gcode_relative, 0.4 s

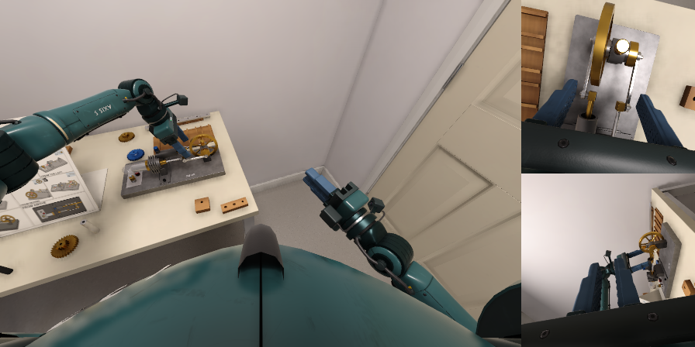R 396 -115 202, 81 58 7, 8 1 -100, 17. L 607 255 108, 10 -29 -95, -95 -31 0, 74. Base. Head 0 50. Camera 106 0 561, 64 0 -77, 0 -100 0

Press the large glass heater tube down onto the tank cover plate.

T1 G91 G1 X0.0 Y0.0 Z0.0 A0.0 B0.0 C0.0 S17.7
T2 G91 G1 X1.5 Y-5.0 Z-16.0
